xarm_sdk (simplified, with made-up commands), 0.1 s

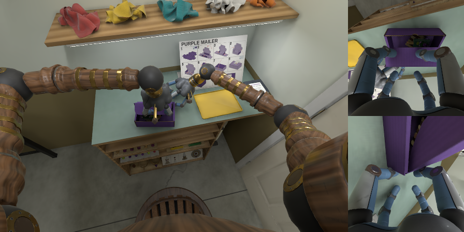R 707 -59 900, 3 71 -71, 74 46 50, 60, tips 0 -40 179, 38 3 178, 0 40 179, -40 0 179. L 573 4 1030, 35 -4 -94, -56 79 -24, 78, tips 0 49 179, 49 1 179, 0 -48 179, -49 0 179. Base. Head -7 57. Camera 106 -10 1646, 53 -7 -84, -13 -99 0
right.set_servo_cartesian([706.9, -59.0, 899.7, 145.0, -30.3, 141.5])
right.set_gripper_position(259)
right.move_thumb(0.0, -39.5, 178.5)
right.move_index(38.2, 3.3, 178.1)
right.move_middle(-0.1, 39.6, 178.9)
right.move_ring(-39.8, 0.1, 179.0)
left.set_servo_cartesian([572.8, 4.0, 1029.9, -165.4, 14.4, -140.8])
left.set_gripper_position(339)
left.move_thumb(0.0, 49.0, 179.1)
left.move_index(49.0, 1.1, 179.2)
left.move_middle(-0.3, -48.4, 179.2)
left.move_ring(-48.6, -0.2, 178.7)
base.move(0.0, 0.0, 0.0)
head.move(-7.3, 57.2)

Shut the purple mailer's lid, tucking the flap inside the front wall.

right.set_servo_cartesian([705.8, -58.1, 898.4, 145.1, -30.4, 141.6])
right.set_gripper_position(261)
right.move_thumb(0.0, -39.9, 178.7)
right.move_index(41.2, -1.8, 179.1)
right.move_middle(-0.1, 39.8, 178.7)
right.move_ring(-39.9, 0.2, 178.8)
left.set_servo_cartesian([576.7, 4.1, 1018.9, -166.9, 13.0, -140.7])
left.set_gripper_position(338)
left.move_thumb(0.0, 48.9, 179.1)
left.move_index(48.0, 0.1, 179.2)
left.move_middle(-0.2, -48.4, 179.2)
left.move_ring(-48.7, -0.1, 178.6)
base.move(-0.1, 0.0, 0.0)
